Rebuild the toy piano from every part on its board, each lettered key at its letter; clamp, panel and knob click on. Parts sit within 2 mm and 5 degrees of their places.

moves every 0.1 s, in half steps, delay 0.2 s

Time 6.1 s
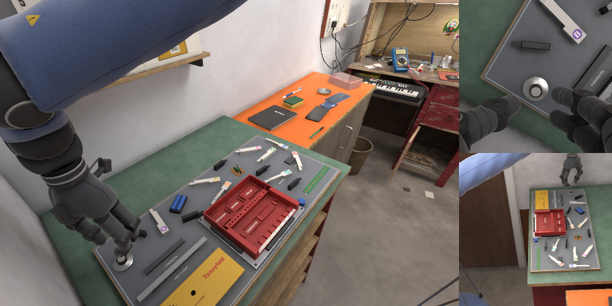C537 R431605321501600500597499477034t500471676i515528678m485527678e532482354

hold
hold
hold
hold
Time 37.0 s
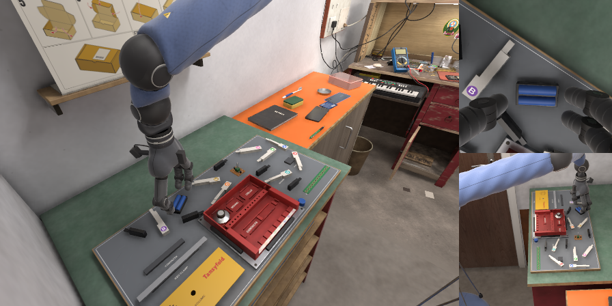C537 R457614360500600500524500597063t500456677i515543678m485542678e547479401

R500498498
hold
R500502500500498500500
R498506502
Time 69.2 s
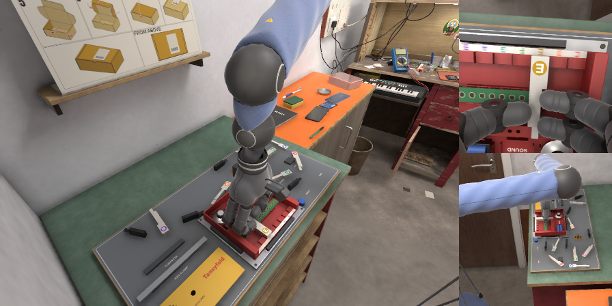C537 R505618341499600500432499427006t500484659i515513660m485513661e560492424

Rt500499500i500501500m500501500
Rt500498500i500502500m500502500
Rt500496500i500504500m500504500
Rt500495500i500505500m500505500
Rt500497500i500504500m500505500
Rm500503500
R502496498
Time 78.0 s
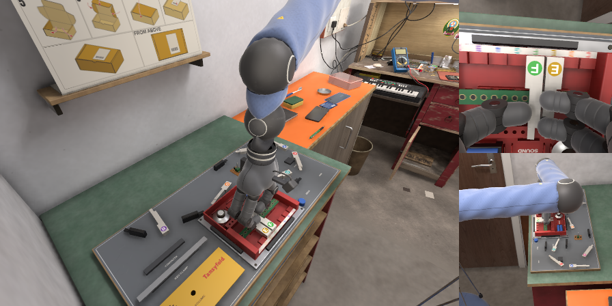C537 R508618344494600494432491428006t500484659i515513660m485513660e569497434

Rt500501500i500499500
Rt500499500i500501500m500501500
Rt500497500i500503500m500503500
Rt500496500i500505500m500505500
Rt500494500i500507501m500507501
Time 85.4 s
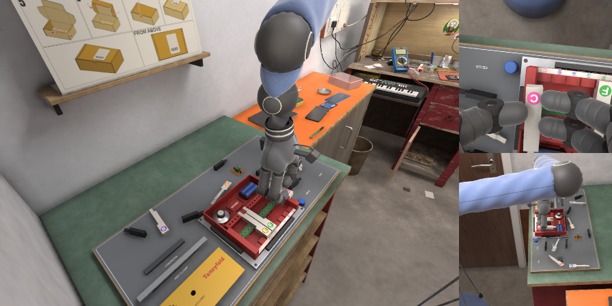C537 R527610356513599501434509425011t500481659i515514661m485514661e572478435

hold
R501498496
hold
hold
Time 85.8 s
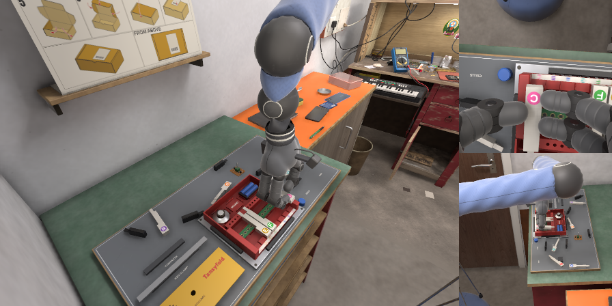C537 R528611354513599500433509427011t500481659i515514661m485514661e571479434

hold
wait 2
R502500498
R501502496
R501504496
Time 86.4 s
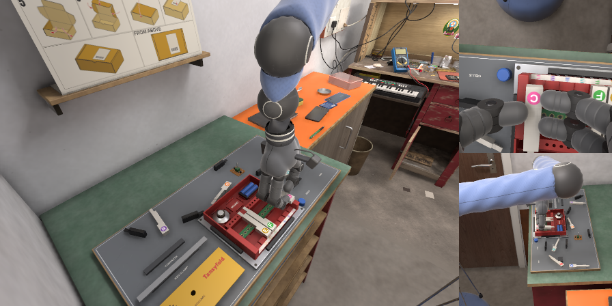C537 R528611354513599500433509427011t500481659i515514661m485514661e571479434

R501506496
R500508498
R500510498
R500510498
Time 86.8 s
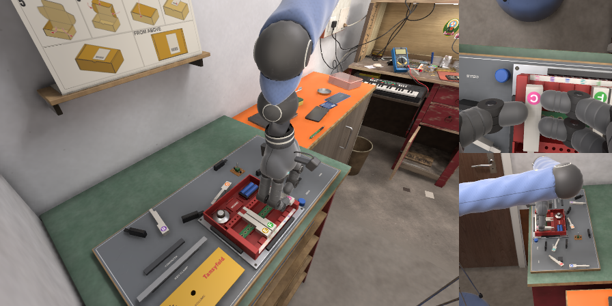C537 R528612353514599500433509427011t500481659i515514661m485514661e571480434

R502508498
R502508498
R503508496500500502500
R503506496
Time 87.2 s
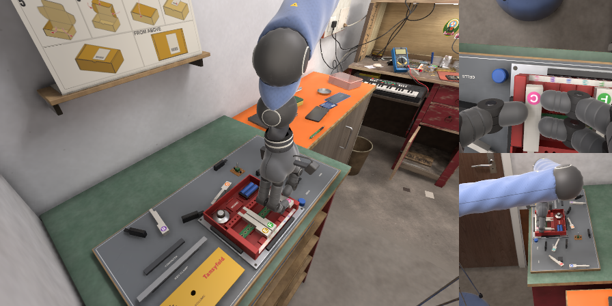C537 R528615353514599500433509427011t500481659i515514661m485514661e570482434

R502502498
R500500498
hold
hold
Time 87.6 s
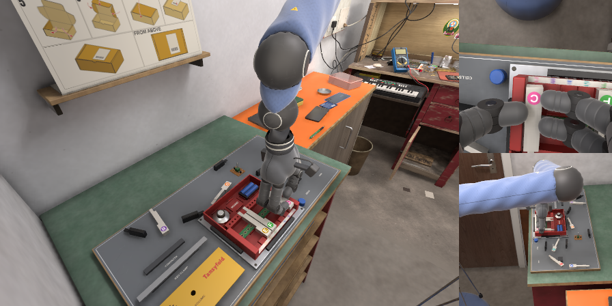C537 R528616353513599499433508427011t500481659i515514661m485514661e570483434

hold
Rt500502499i500498499m500498499
Rt500500501i500499500m500499500
Rt500498500i500502500m500502500
Rt500497500i500503500m500503500
Rt500496500i500504500m500504500
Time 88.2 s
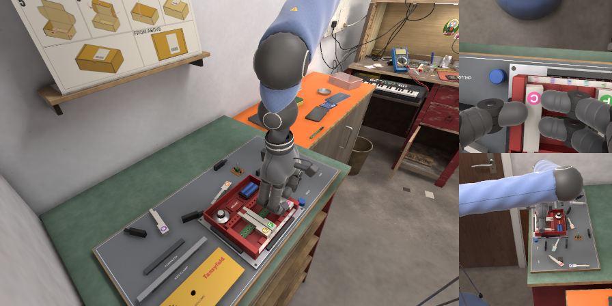C537 R527616353513599500433508427011t500481659i515514661m485514661e570484434

hold
Rt500497501
hold
R502494498t500498501
R502488500t500498501
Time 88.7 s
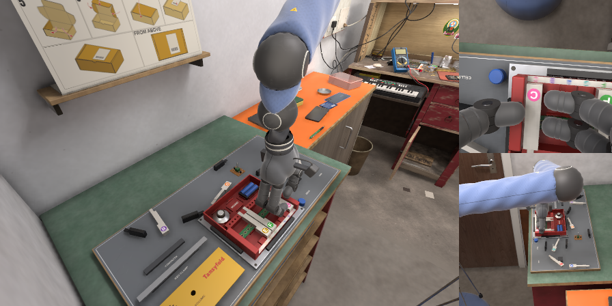C537 R527616353513599500433508427018t500477658i515518661m485518661e570484434

R502480511t500500501i500502500m500502500
R506476525t500503500
R508478548500502502500i500501499m500501499e539482533
R510486571501502504500
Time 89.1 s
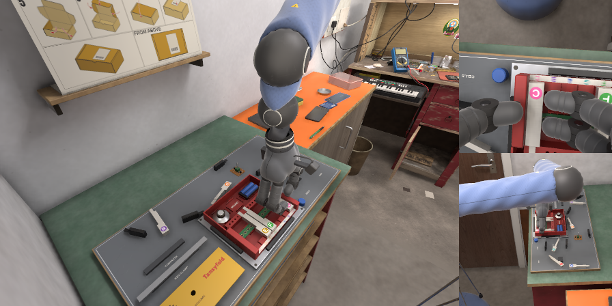C537 R528615354513599500433508427020t500476659i515519661m485519661e571482435

R510492591501502506500
R513498608501504506500t500501500
R514498616501504506500e588500566
R514496616501502504500e587498560
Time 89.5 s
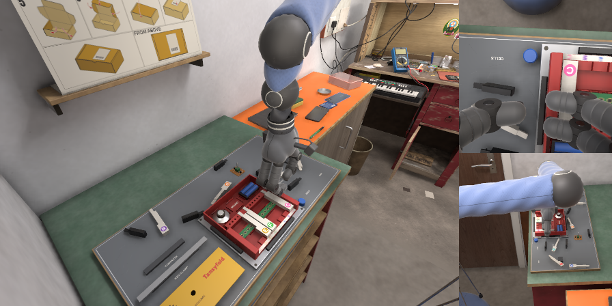C537 R529612369510599499432507427018t500479659i515519660m485519660e582480445

R514496616501502504500e587504556
R514498616501504506500e590508553
R514498616503504507500e589506548
R514500614503504507500e582512541
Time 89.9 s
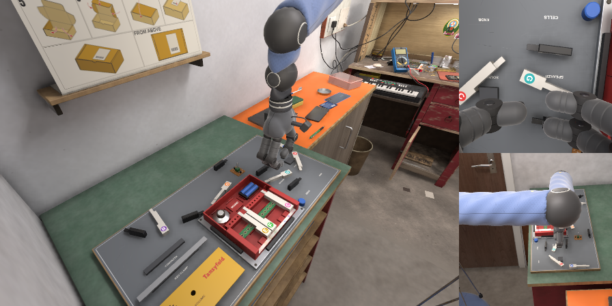C537 R532612394506600499430504429017t500479659i515519660m485519660e601480458

R512506602e571516535
R511518585501502504500e553514524
R508522560501502504500e538516517
R504516535
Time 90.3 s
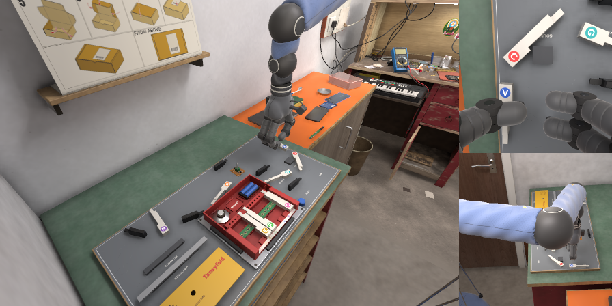C537 R535613418502600499428501431017t500479659i515519660m485519660e619482467

R503508517
R503504507
R502500502
hold
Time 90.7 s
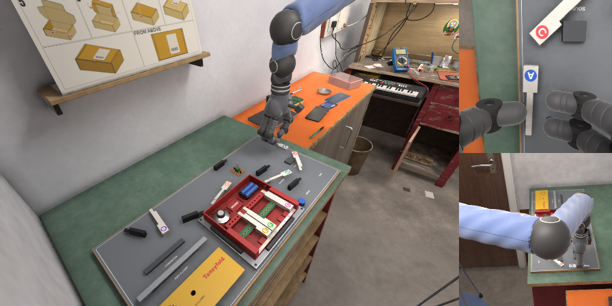C537 R536617428501600499427500431017t500479659i515519660m485519660e624484469

hold
hold
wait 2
R500500502
R499502504
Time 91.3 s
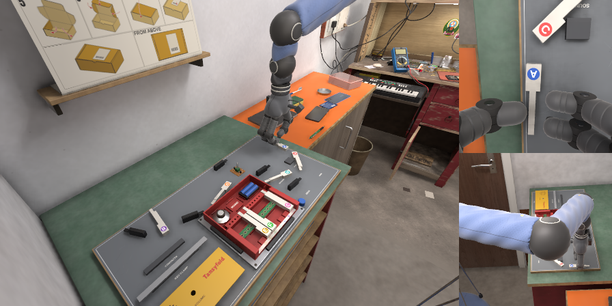C537 R536617429500600500427500431017t500479659i515519660m485519660e625484469

R497504506502498500500
R497506508
R497510506500498500500
R497512504e503524505
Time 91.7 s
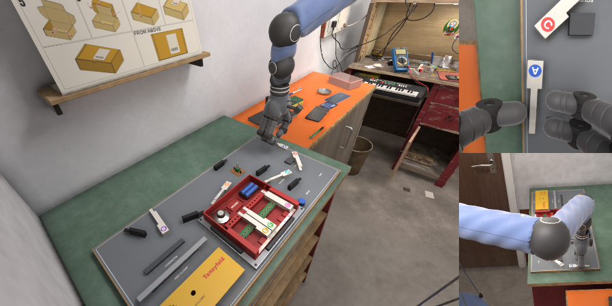C537 R535619430500600500428500431017t500479659i515519660m485519660e624485469

R500512500e503528505
R502510498e505526505
R500506498e505520505
R500504498e502512502
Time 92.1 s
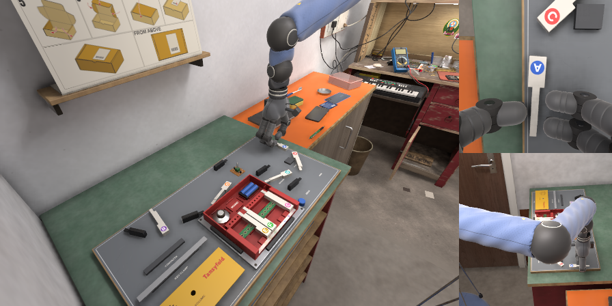C537 R535622431501600500428500430017t500479659i515519660m485519660e624488469

hold
hold
hold
hold
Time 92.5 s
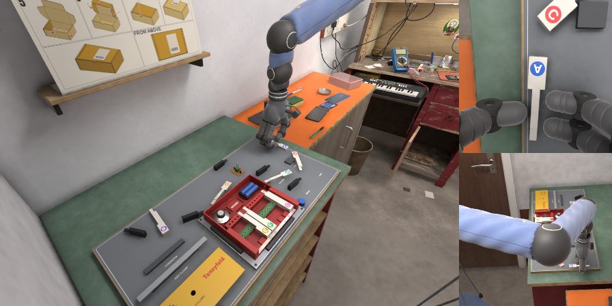C537 R535623431500600500428500430017t500479659i515519660m485519660e624490470

Rt500504500i500496500m500496500
Rt500505500i500495500m500495500
Ri500495500m500495500
Rt500504500i500495500m500495500
Rt500503500i500495500m500495500
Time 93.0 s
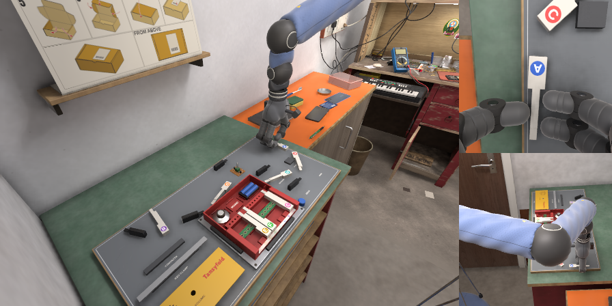C537 R535623431500600500428500430010t500483659i515516660m485516660e624490470

Rt500504500i500495500m500495500
Rt500504500i500495500m500495500
Rt500500499i500500499m500500499
Rt500501497i500498498m500499498
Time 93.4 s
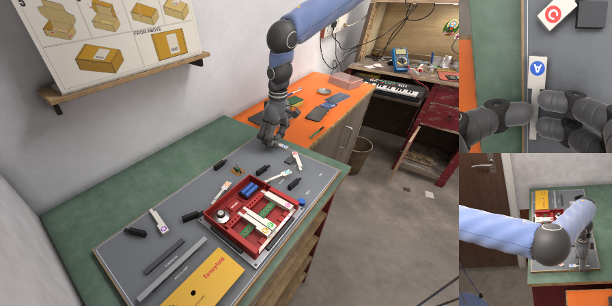C537 R535623431500600500428500430001t500487659i515511660m485511660e624490470

Rt500502497m500498498
R501494496t500503498
R501486494
R498474487
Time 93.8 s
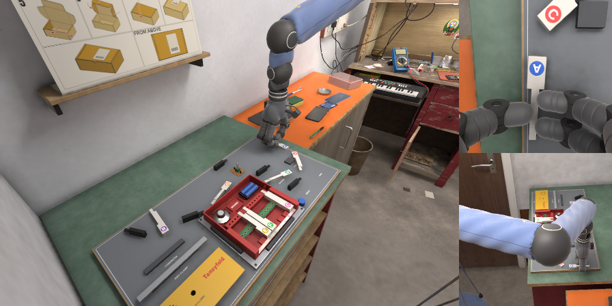C537 R535623431500600500428500430001t500486658i515510660m485510659e624490470

R495456471
R491442450
R483450422500498500500e462476483
R477466398e438482473
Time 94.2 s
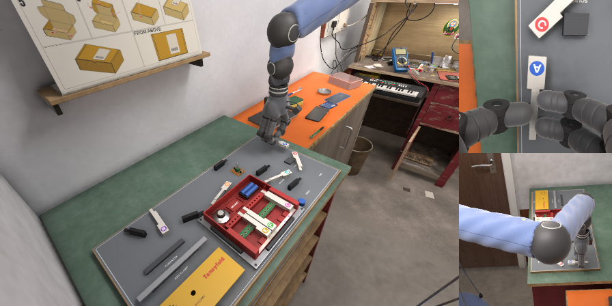C537 R534617427500600500428500430001t500486658i515510660m485510660e624488469

R472484381500498498500e421492466
R470494373500498500500e412498458
R471498369500496500500e407498451
R473496369e408502447
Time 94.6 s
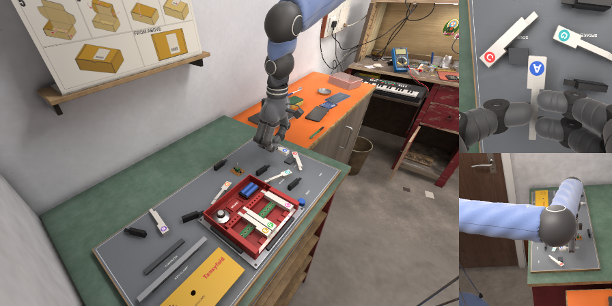C537 R529611406500600500429500429001t500486658i515510660m485510660e612484464

R471496367e409504443
R471498367500498502500e411506439
R474500373e412508434
R474500384500498502500e422510437
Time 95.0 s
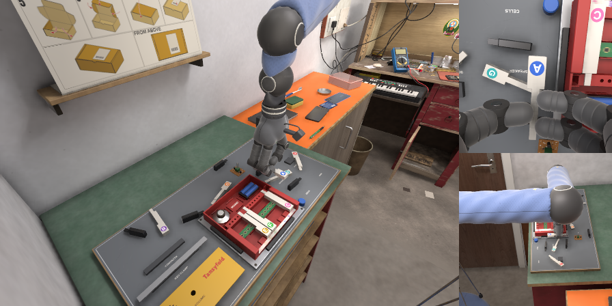C537 R522611378500600501430501428001t500486658i515510660m485510660e591483452

R478508405e436514446
R486518430498498500500e453520457
R493516458
R498510479
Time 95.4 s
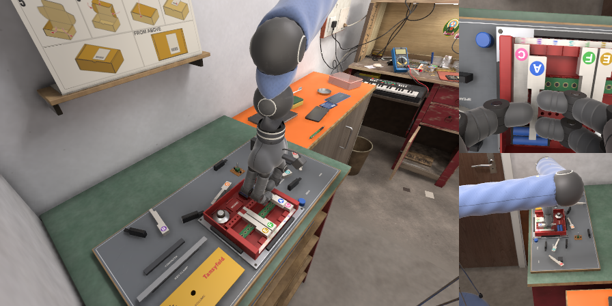C537 R516613356500600501431500427001t500486658i515510660m485510660e574484438

R500504490
R501502494
hold
hold
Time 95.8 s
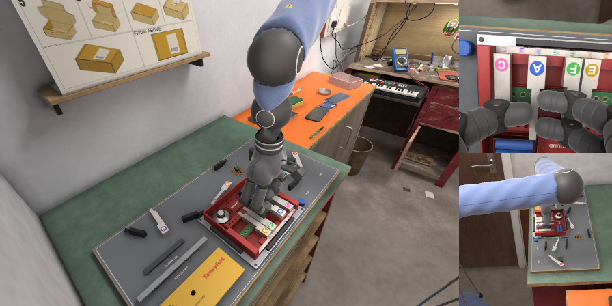C537 R515615352500600500432500427001t500486658i515510660m485510660e570487434

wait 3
R500498498
R500502498
R500504498
R500504498
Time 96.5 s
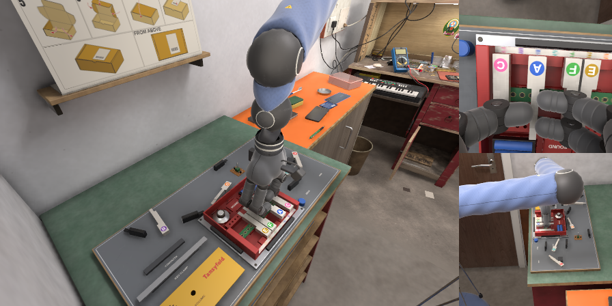C537 R515616352500600500432500427001t500486658i515510660m485510660e569487434

R500504498
R503508496
R503508496
R500504498
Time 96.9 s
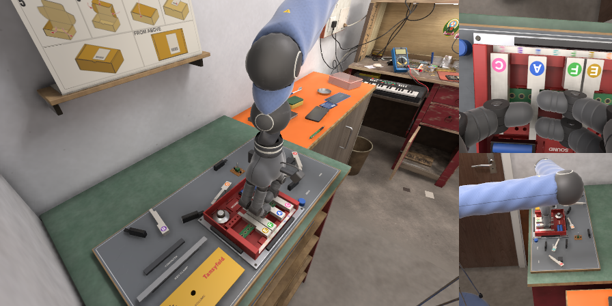C537 R515617352500600500432500427001t500486658i515510660m485510660e569488434

R500502498
hold
R500498498
hold
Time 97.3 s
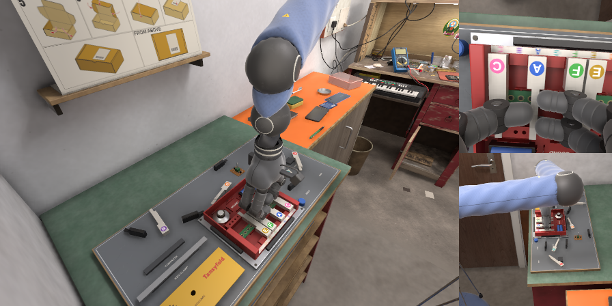C537 R515619352500600500432500427001t500486658i515510660m485510660e569489434

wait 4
Rt500502499
R503498496t500501500i500499500m500499500
Rt500499500i500501500m500501500
Rt500498500i500502500m500502500
Rt500496500i500504500m500504500
Rt500494500i500507500m500507500
Ri500506500
hold
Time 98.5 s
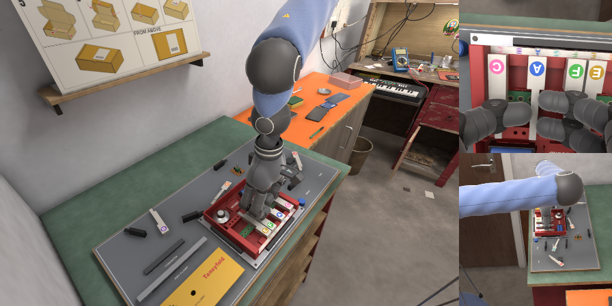C537 R515619352500600500432500427005t500484658i515512660m485512660e569489434

hold
Rm500501500
Rt500499501
R500492500500498500500
R498484500500496500500
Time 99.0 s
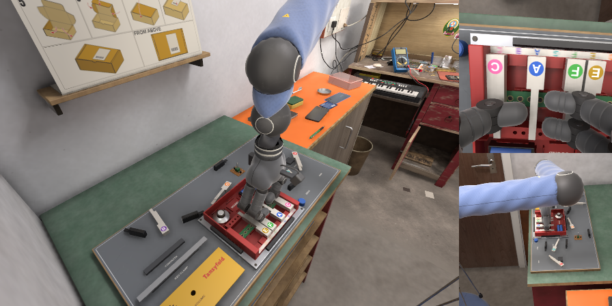C537 R515619352500600500432500427015t500480658i515518660m485518660e569489434

R490476498500486500500
R478470496500474500500
R464474496500456500500
R450484495500440500500e480478474
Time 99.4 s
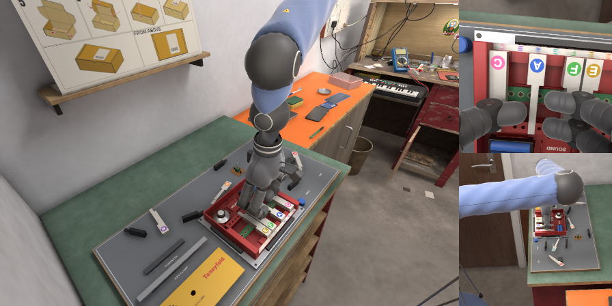C537 R514616352500600500435500424016t500480659i515518660m485518660e569488434

R440494495500426500500e474476465
R432496494500418502500
R432498496500412500500
R430496496500410500500e468478454
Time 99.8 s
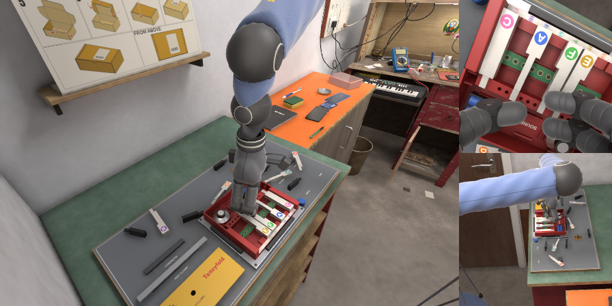C537 R504613351500600500471500404016t500480659i515518660m485518660e565482428

R428496495500408502500e466476449
R428496495500408502500e467478447
R430498496500408502500e465484443
R428498495500410502500e466482439
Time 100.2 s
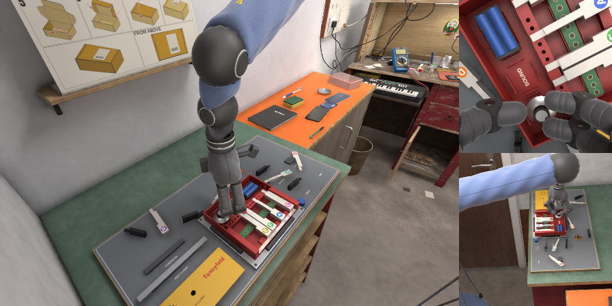C537 R489613351500600500536499407016t500480659i515518660m485518660e558477418

R428496495500410502500
R428496495500408502500
R428496495500408502500
R426496495500408502500e465486421
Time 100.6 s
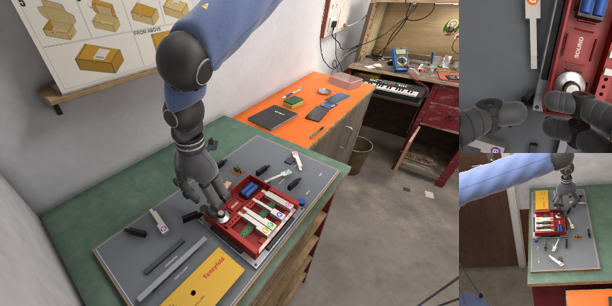C537 R473613351501600500586499449016t500480659i515518660m485518660e551473406

R428498495500410502500e468488419
R430498496500412502500e470496419
R440506495500420502500e473516436
R448514495499432504500e475542459
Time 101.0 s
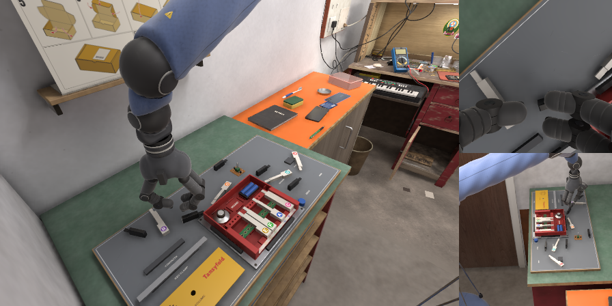C537 R457613350501600500599499514016t500480659i515518660m485518660e544469390

R466518498500454502500e481552480
R482514499502474502500e488542490
R491506496502486502500e494528497
R497502495502492502500e494528499
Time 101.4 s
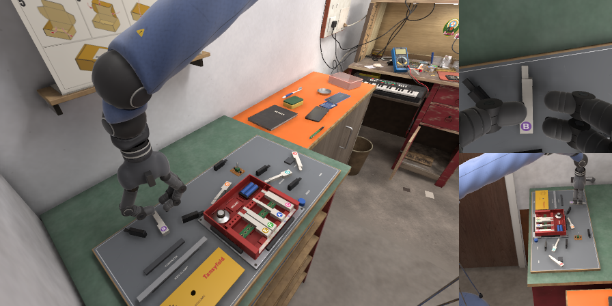C537 R446616350501600500581499559016t500479659i515518660m485518660e539474380

R499500496
Re497524504
R502500498500500500500
hold
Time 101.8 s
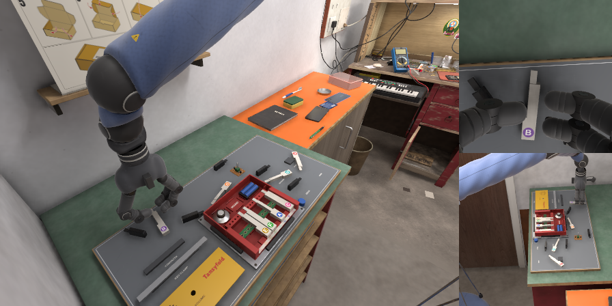C537 R445617350500600500576500565016t500479659i515518660m485518660e539477380

hold
hold
R501500496500502500500e496518497
R499506496500504500500e496530501
R501512496500504500500e494540501
